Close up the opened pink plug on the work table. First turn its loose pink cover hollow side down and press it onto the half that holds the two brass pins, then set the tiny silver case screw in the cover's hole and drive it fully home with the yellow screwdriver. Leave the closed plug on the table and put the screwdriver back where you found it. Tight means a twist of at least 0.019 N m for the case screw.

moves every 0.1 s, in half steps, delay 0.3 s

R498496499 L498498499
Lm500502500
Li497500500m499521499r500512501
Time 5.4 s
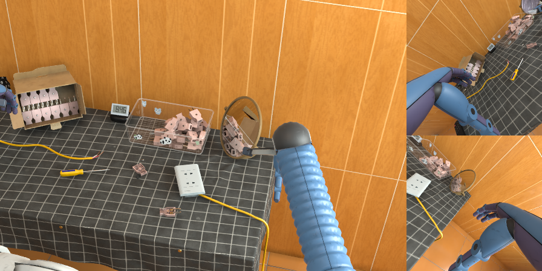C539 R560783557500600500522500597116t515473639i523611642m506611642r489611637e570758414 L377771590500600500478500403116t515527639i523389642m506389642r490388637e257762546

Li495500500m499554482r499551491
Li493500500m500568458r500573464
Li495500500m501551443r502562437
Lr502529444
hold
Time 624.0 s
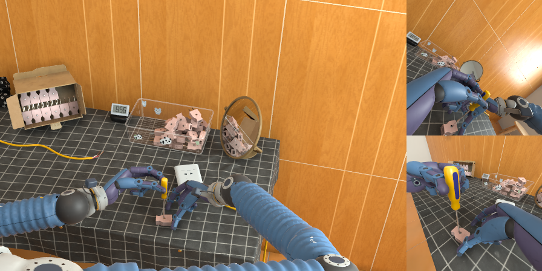C539 R491827565438577483474500596037t515504644i515578642m506535580r491531570e570744444 L484797562600502493493503400013t517473645i524445642m507446642r491471561e311822524

L502498490499460497500
R496498500 L502500496501482498500
L500500500
L499500497501498498500
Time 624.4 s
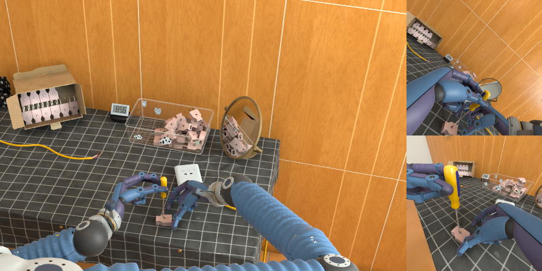C539 R491827565438577483474500596037t515504644i515578642m506535580r491531570e569744444 L483797561591502541541504409013t517473645i524445642m507446642r491471561e333840495

L499500497
hold
hold
R498496499
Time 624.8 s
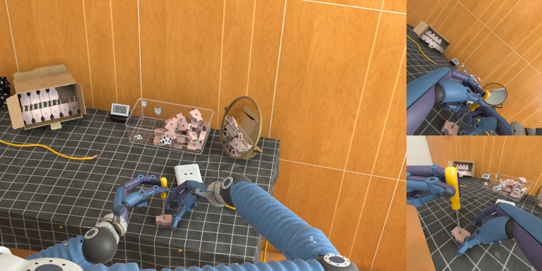C539 R491827565438577483474500596037t515504644i515578642m506535580r491531570e569744444 L483797561587501549549503413013t517473645i524445642m507446642r491471561e337842491

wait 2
L499496497
hold
L498498499
L498500499
L498500499
L498500499
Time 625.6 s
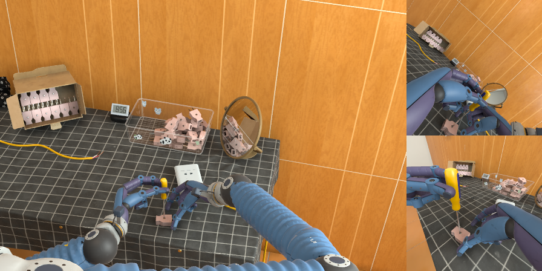C539 R491827565438577483474500596037t515504644i515578642m506535580r491531570e569744444 L484798561587501549549503413013t517473645i524445642m507446642r491471561e338842491

hold
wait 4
L497500501500512500500
L496502503500522500500e460486539
L495502506499528502500
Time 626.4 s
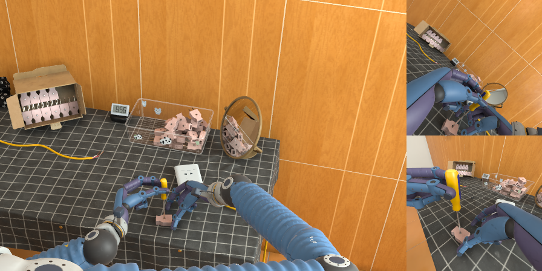C539 R491827565438577483474500596037t515504644i515578642m506535580r491531570e569744444 L484798561587501549549503413013t517473645i524445642m507446642r491471561e338842490

L495500506499530502500
L495500506500530500500
L495500506500528500500e452472555
L497500505499528502500
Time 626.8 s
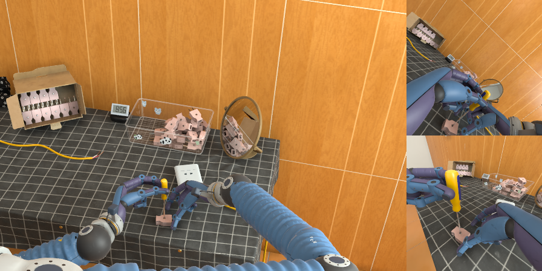C539 R491827565438577483474500596037t515504644i515578642m506535580r491531570e569744444 L484798561593501537537503407013t518473645i524445642m507446642r491471561e331840497

L497500505499530502500
L497502505500530500500e464472543
L497502507500530500500e470476535
L497500507499530502500e471468544
